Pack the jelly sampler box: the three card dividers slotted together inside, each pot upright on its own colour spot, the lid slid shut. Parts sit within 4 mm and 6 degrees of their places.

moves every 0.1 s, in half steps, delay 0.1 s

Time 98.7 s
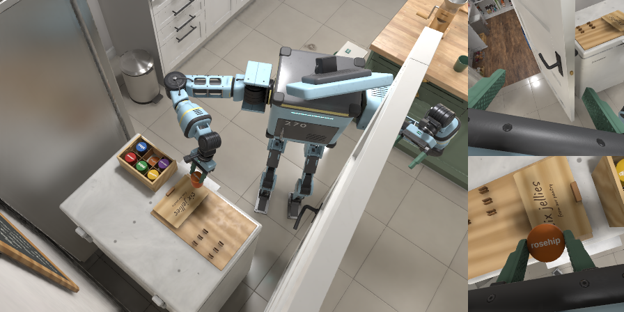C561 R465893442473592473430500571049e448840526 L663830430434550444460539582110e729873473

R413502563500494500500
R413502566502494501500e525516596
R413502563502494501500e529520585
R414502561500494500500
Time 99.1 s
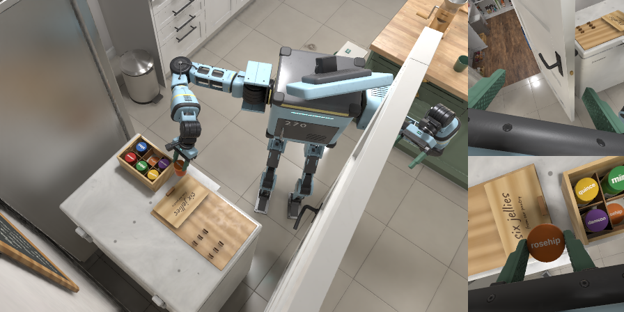C561 R446894456474592472426500568049e453843548 L663830430434550444460540582110e729873473

R414502564500494500500
R414500564500494500500
R414502564500494500500e526508547
R413502563500494500500e522512536
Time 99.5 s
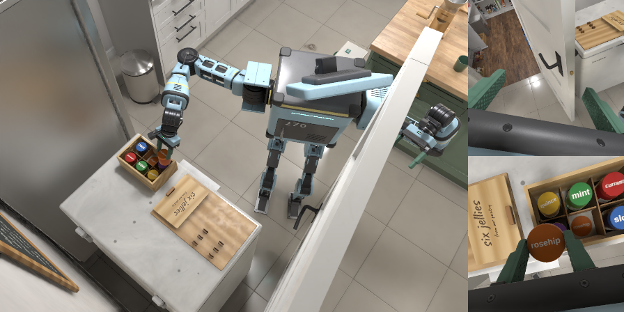C561 R427894470476592470423501564049e460845560 L663829430434550444459540582110e729872473

R414502561502494501500e517508527
R435502548
R468498523499498502500
hold
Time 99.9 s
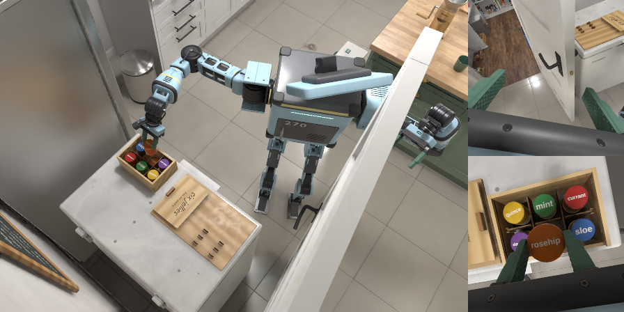C561 R414895480477592469421501562049e463846564 L663829430434550444460540582110e729872473

hold
hold
hold
R504520498
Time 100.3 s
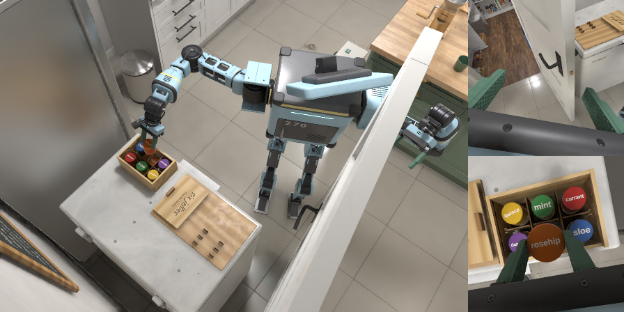C561 R414895480476592469421500562049e463846564 L663830430434550444460539582110e729872473

R505542497
R504556498e498506496
R500560500e498510496
R500560500e498510496
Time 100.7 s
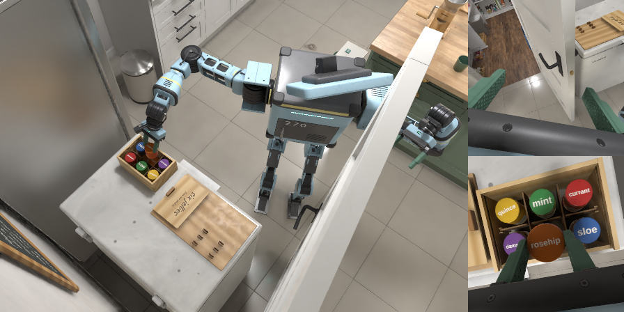C561 R415906480477592469421500562049e462847564 L663829430434550444460540582110e729872473

R502560501
R502556501
R502548501
R500534500
